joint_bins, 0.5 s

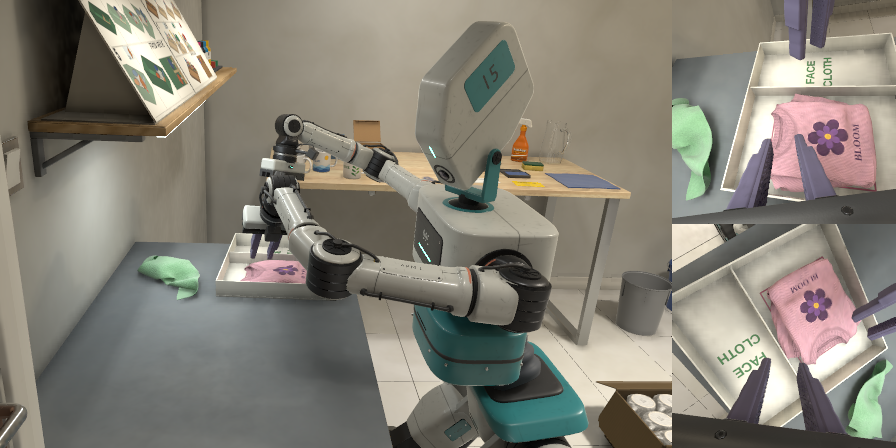R joints 108 72 -84 91 106 -102 -114, 452 -397 121, 11 22 -97, 67 71 23, 36. L joints 95 -5 -81 71 90 -62 -5, 486 -243 95, 17 -59 -79, -98 -17 -9, 30. Torso joints 193. Base. Camera 451 1064 632, -10 -94 -33, -99 9 5

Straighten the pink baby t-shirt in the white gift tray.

123 100 128 97 114 114 54 72 108 113 128 94 123 149 123 60 128 128 128 128
